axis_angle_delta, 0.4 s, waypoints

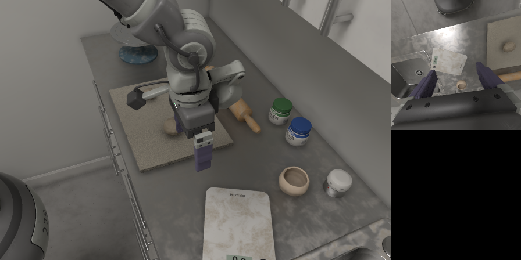R 478 -70 291, 8 -1 -100, 3 100 -1, 94. Camera 297 -442 756, 31 62 -72, 92 -40 5

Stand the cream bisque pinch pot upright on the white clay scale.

position: 13.4 0.6 -10.2; rotation: -0.18 -0.92 -0.35 31.3
